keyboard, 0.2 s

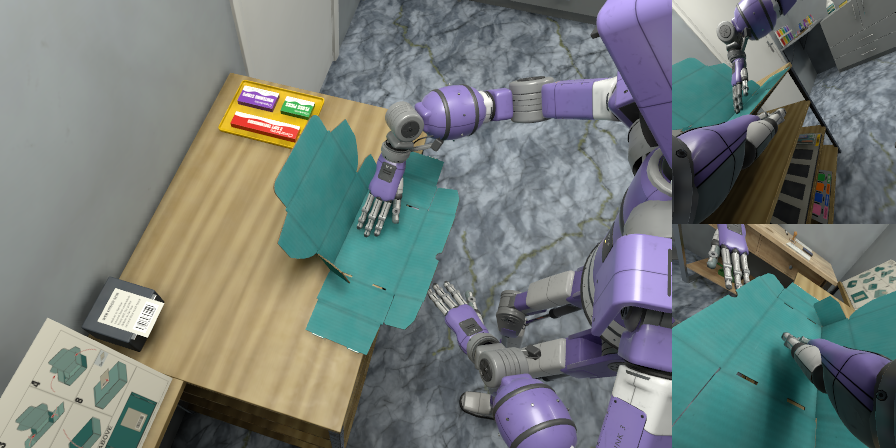R 113 1128 666, 8 99 13, -46 15 -87, 30, tips 55 104 75, 27 143 97, 5 154 101, -18 145 98. L 253 1172 361, -5 99 14, 37 15 -92, 28, tips 55 -104 74, 27 -144 96, 4 -150 106, -17 -145 98. Base. Camera 1994, -1 88 47, 100 2 0

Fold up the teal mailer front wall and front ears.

R> f2 x16 middle -1 0 0 L> d4 f2 w33 i1
